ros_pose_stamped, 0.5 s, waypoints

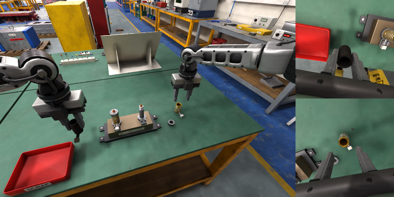R 523 -281 902, 0 0 -100, -11 -99 0, 49. L 431 149 950, 1 0 -100, -2 -100 0, 29. Base. Camera 122 -20 1286, 74 -18 -65, -24 -97 0
right_pose: {position: {x: 0.5232, y: -0.2815, z: 0.9016}, orientation: {x: -0.998, y: 0.056, z: -0.001, w: 0.002}}
right_gripper: {position: 0.0492}
left_pose: {position: {x: 0.4306, y: 0.1489, z: 0.9496}, orientation: {x: 1.000, y: -0.008, z: 0.003, w: 0.002}}
left_gripper: {position: 0.0285}
base: {forward: 0.0000, left: 0.0000, turn_left: 0.000}

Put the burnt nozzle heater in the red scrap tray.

right_pose: {position: {x: 0.5230, y: -0.2813, z: 0.9020}, orientation: {x: -0.998, y: 0.056, z: -0.001, w: 0.002}}
left_pose: {position: {x: 0.3993, y: 0.2693, z: 0.8879}, orientation: {x: 1.000, y: -0.008, z: 0.002, w: 0.001}}
left_gripper: {position: 0.0000}
base: {forward: -0.0001, left: 0.0000, turn_left: 0.000}
